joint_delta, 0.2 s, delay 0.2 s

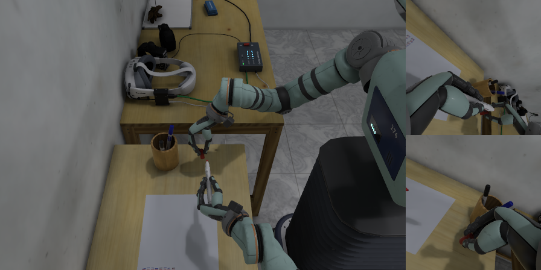R joints 45 20 -15 109 66 -120 94, 549 -95 98, -9 37 -92, 98 -14 -15, 3, tips 12 30 105, 21 45 106, 5 46 105. L joints 45 56 -41 115 67 -28 130, 530 57 170, 6 -100 2, -82 -3 57, 3, tips 13 -30 104, 20 -44 105, 5 -48 106. Torso joints 177. Camera 540 479 843, 0 -65 -76, -100 0 -1

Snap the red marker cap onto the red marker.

R468483603501616557555497t504514495i498492497m500494497 L500500500500500500500497t501489496i498505498m500508496
